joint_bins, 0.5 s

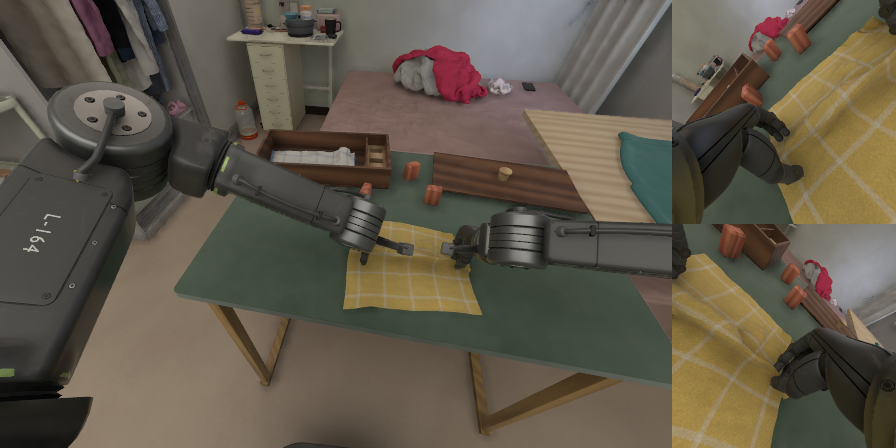R joints 107 55 -124 125 46 -63 91, 491 -209 25, 0 0 -100, 99 -12 0, 0, tips 13 29 104, 19 46 105, 5 37 105, -9 35 48, -18 34 44. L joints 105 13 -120 106 55 -62 101, 508 -23 16, 0 0 -100, -99 12 0, 43, tips 13 -12 104, 19 -67 105, 5 -67 105, -8 -34 55, -18 -33 50. Torso joints 569. Base. Camera 134 6 480, 69 6 -72, 9 -100 0

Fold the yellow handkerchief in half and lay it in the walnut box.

127 128 128 127 127 128 128 0 128 128 128 128 128 128 128 128 128 128 128 128 128 128 128 127 128 128 127 128 128 127 125 128 126 128 128 130 128 128 130 128 128 128 128 128 128 128 128 128 128 128
